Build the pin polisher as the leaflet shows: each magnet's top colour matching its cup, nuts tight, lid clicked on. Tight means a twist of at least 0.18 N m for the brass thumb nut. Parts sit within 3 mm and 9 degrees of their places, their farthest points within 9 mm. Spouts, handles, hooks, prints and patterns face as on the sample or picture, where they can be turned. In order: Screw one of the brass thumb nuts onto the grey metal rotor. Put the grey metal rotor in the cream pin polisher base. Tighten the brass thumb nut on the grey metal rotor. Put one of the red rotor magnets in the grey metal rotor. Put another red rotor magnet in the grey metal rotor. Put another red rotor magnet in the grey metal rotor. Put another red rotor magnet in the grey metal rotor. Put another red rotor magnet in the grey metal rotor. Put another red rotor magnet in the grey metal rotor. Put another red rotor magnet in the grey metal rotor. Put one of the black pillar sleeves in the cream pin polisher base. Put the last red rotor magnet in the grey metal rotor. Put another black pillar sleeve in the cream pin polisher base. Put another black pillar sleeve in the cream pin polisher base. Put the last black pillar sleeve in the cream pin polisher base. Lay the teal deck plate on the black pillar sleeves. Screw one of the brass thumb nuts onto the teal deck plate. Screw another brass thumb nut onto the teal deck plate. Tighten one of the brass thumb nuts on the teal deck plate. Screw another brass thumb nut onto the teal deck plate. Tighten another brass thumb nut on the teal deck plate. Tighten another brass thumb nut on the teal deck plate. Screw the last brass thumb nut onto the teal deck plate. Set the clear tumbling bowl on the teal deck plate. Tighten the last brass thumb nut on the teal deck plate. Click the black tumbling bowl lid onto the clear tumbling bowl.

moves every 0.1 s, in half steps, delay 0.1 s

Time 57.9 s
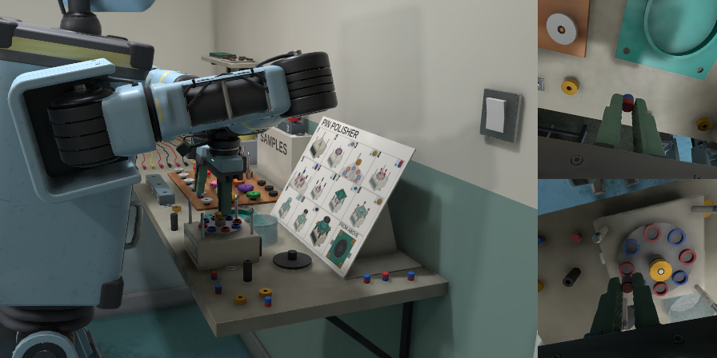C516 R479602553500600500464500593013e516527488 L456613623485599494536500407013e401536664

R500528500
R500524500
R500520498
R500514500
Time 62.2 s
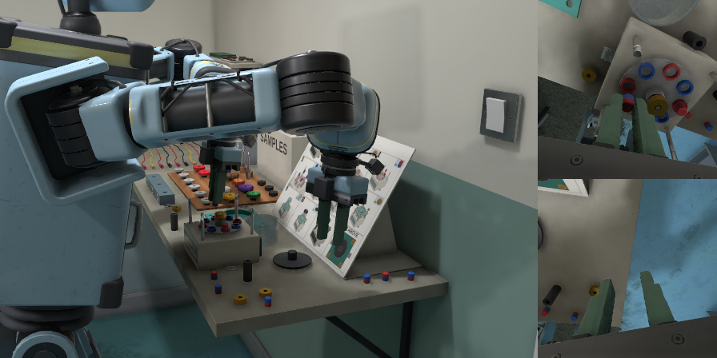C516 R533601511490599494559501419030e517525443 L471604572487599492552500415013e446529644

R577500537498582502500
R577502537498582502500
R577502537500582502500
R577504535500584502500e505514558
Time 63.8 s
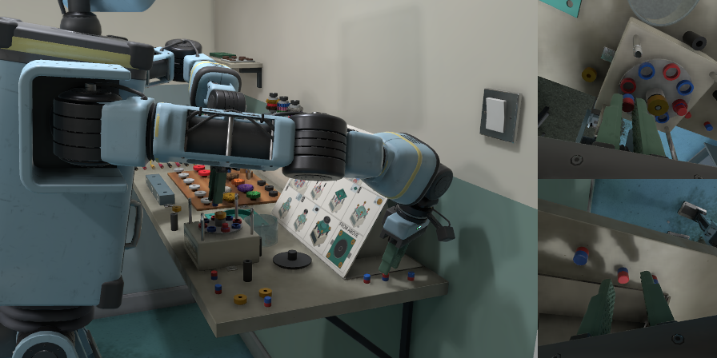C516 R564623531476595520436500423030e519549473 L471604572487599491552500415013e446529644

R496522513 L500532500
R497516506 L500524500
R498510502 L500520498
L500516498e505502495
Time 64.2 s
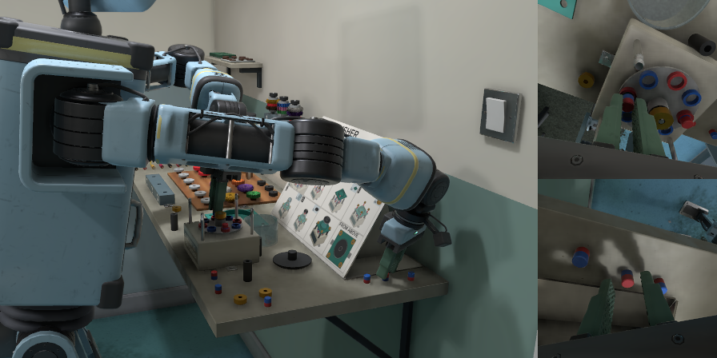C516 R563627533476595520436500423030e519552476 L471610572486599491552500415013e447533644

L500510500
hold
hold
R500500500500500500480
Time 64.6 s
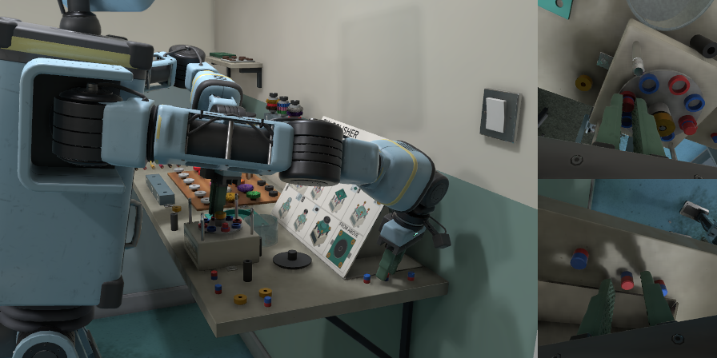C516 R563628533476595520436500423030e518552476 L471612572486599491552500415013e448533643

hold
hold
hold
hold
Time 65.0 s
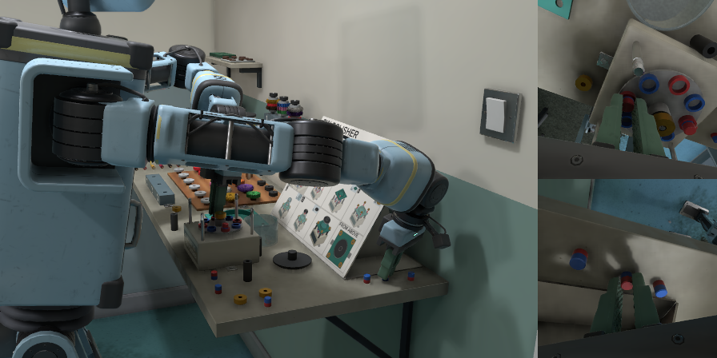C516 R563628533476595520436500423013e518552476 L471612572486599491552500415013e448533643

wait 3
R507480497 L500502502502500502510
R512458490498498498500 L500500500502500502508
R520432477488496486500 L500500500500500500500
R522422465482488477500 L500496500
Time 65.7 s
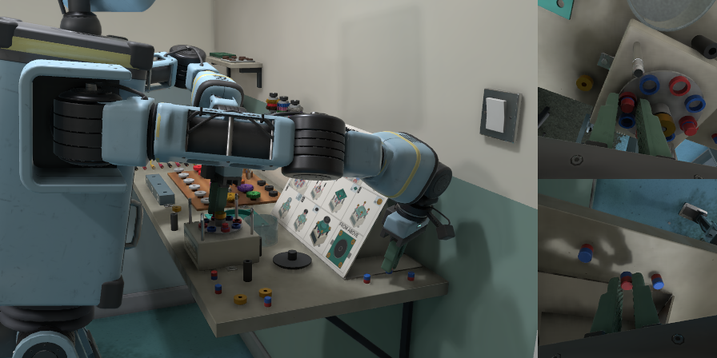C516 R565622531478596518437500422013e519550475 L471612572485599492552501415021e448533643

R507440461487460482500 L498480500
R485474459495430493500 L500460498500496500500
R475490457500418500500 L503440494502478498500
R473492457500416502500e500482464 L502428486503460494500
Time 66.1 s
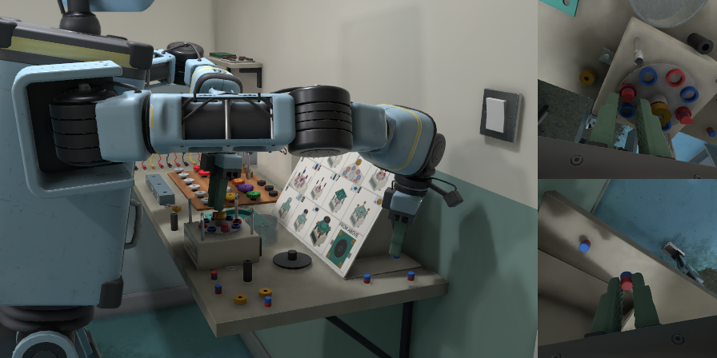C516 R564611523486599505470500405013e520538467 L471606572486599491555500416021e447531643

R471494457500416502500e500480465 L503438460505440493500e512448478
R470494459500418502500 L503456432507426493509
R473494457500418500500 L508472406509426495500
R473494455502416500500 L509486388509428495500
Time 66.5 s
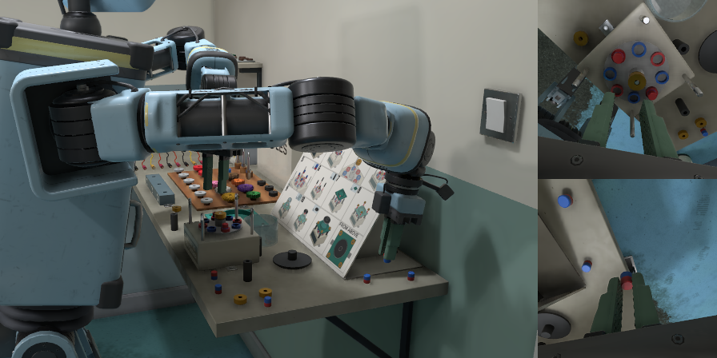C516 R558610513486599495531500405013e520535459 L472594561495600492587500450030e450521639

R474494459500414502500 L505500383511424498500e573468376
R475492465500414502500 L502514391511424498500e562476370
R476492474500414500500 L503550421506444499500e549508399
R477494478500414500500 L502588454502470500500e539544434
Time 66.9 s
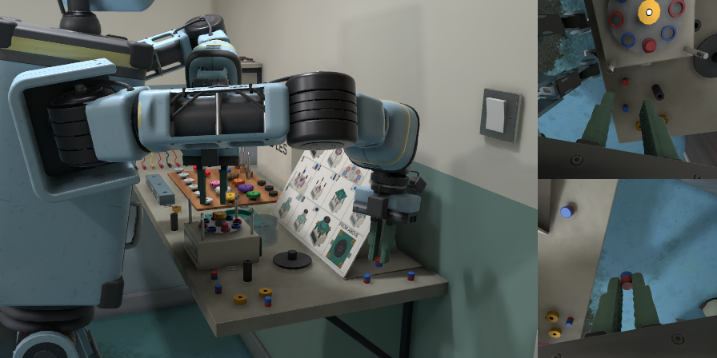C516 R553608505491599487582500443013e519532450 L473595537500600500600500501030e465514613

R480494485500416502500 L501608480500488500500e529562460
R485488493500416502500 L503604494e518560475
R484492497500414500500 L500584500
R484496501500414500500 L498558502
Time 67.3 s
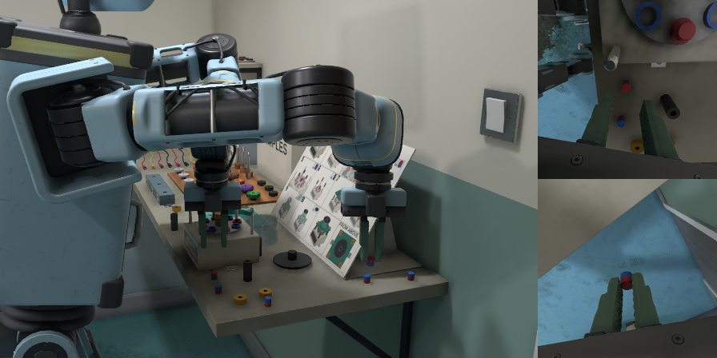C516 R548607502501599484600500505013e518529444 L474618533500600500599500510030e472525602

R486490510500416500500 L500528502
R487492516500416502500
R490492523500414502500e498490498
R489492529500414502500
